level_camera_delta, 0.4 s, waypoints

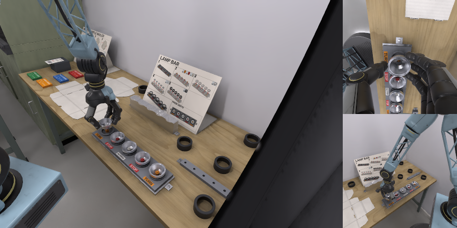R -279 550 707, 2 100 2, 68 -3 73, 58, tips 0 -43 176, 30 22 178, 0 38 178, -30 27 178. Camera 1487, 2 58 82, 100 -4 0

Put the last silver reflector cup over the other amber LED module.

R499510498500500500485t500509499i500496499m500495499r500495499
